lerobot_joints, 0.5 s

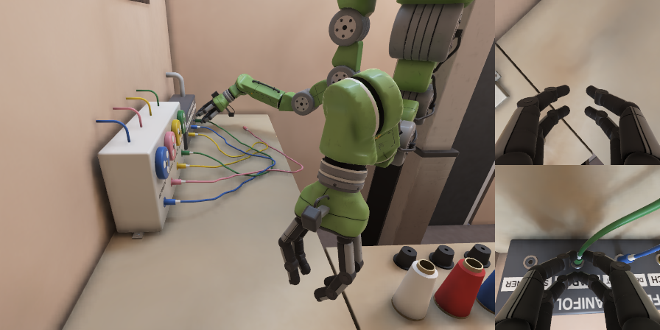R joints 38 -4 44 63 57 -73 -116, 621 -448 66, 81 5 -59, -5 100 0, 2, tips 19 -6 146, 18 12 147, -18 5 145, -18 -5 145. L joints 49 -17 78 61 128 137 -144, 380 543 138, 16 20 -97, 73 -68 -1, 24, tips 18 20 146, 18 -20 147, -18 -20 147, -18 20 146. Torso joints 733. Base. Camera 505 818 474, -8 -88 -47, -100 8 2
{"right_j1.pos": 37.8, "right_j2.pos": -4.1, "right_j3.pos": 43.6, "right_j4.pos": 62.5, "right_j5.pos": 57.4, "right_j6.pos": -72.8, "right_j7.pos": -116.4, "right_grip.pos": 2, "right_thumb_x.pos": 19.0, "right_thumb_y.pos": -5.9, "right_thumb_z.pos": 146.1, "right_index_x.pos": 18.4, "right_index_y.pos": 12.3, "right_index_z.pos": 146.9, "right_middle_x.pos": -18.4, "right_middle_y.pos": 5.1, "right_middle_z.pos": 145.2, "right_ring_x.pos": -18.4, "right_ring_y.pos": -4.7, "right_ring_z.pos": 145.4, "left_j1.pos": 48.9, "left_j2.pos": -17.0, "left_j3.pos": 78.1, "left_j4.pos": 61.1, "left_j5.pos": 128.0, "left_j6.pos": 136.9, "left_j7.pos": -143.5, "left_grip.pos": 19, "left_thumb_x.pos": 18.4, "left_thumb_y.pos": 20.1, "left_thumb_z.pos": 146.4, "left_index_x.pos": 18.4, "left_index_y.pos": -19.7, "left_index_z.pos": 146.7, "left_middle_x.pos": -18.4, "left_middle_y.pos": -19.7, "left_middle_z.pos": 146.7, "left_ring_x.pos": -18.4, "left_ring_y.pos": 19.7, "left_ring_z.pos": 146.5, "t1.pos": 733.3, "forward.pos": 0.0, "left.pos": 0.0, "turn_left.pos": 0.0}

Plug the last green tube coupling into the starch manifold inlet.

{"right_j1.pos": 36.3, "right_j2.pos": 0.7, "right_j3.pos": 41.6, "right_j4.pos": 58.8, "right_j5.pos": 56.2, "right_j6.pos": -70.3, "right_j7.pos": -116.7, "right_grip.pos": 0, "right_thumb_x.pos": 18.2, "right_thumb_y.pos": 15.8, "right_thumb_z.pos": 133.3, "right_index_x.pos": 18.4, "right_index_y.pos": -21.6, "right_index_z.pos": 127.1, "right_middle_x.pos": -18.4, "right_middle_y.pos": -22.5, "right_middle_z.pos": 127.5, "right_ring_x.pos": -18.4, "right_ring_y.pos": 23.2, "right_ring_z.pos": 127.5, "left_j1.pos": 48.5, "left_j2.pos": -16.6, "left_j3.pos": 77.8, "left_j4.pos": 60.8, "left_j5.pos": 127.9, "left_j6.pos": 136.7, "left_j7.pos": -143.2, "left_grip.pos": 19, "left_thumb_x.pos": 18.4, "left_thumb_y.pos": 20.1, "left_thumb_z.pos": 146.8, "left_index_x.pos": 18.4, "left_index_y.pos": -20.0, "left_index_z.pos": 146.8, "left_middle_x.pos": -18.4, "left_middle_y.pos": -20.0, "left_middle_z.pos": 146.8, "left_ring_x.pos": -18.4, "left_ring_y.pos": 20.3, "left_ring_z.pos": 146.7, "t1.pos": 733.3, "forward.pos": 0.0, "left.pos": 0.0, "turn_left.pos": 0.0}
